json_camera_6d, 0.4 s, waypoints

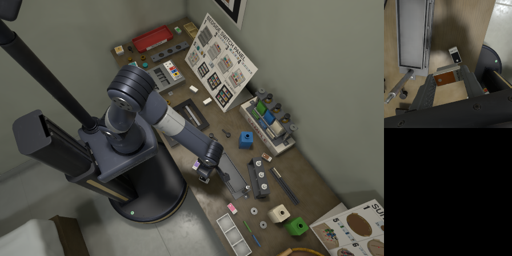R 69 174 989, 3 41 91, -55 77 -33, 44. Base. Camera 1122, -3 -41 -91
{"arm": {"position": [0.069, 0.174, 0.989], "rotation": [0.834, 0.492, -0.249, -0.551, 0.766, -0.332], "gripper": 0.044}, "base": [0.000, 0.000, 0.000]}

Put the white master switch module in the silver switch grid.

{"arm": {"position": [0.010, 0.049, 1.038], "rotation": [0.771, 0.572, -0.280, -0.636, 0.708, -0.307], "gripper": 0.034}, "base": [0.000, 0.000, 0.000]}
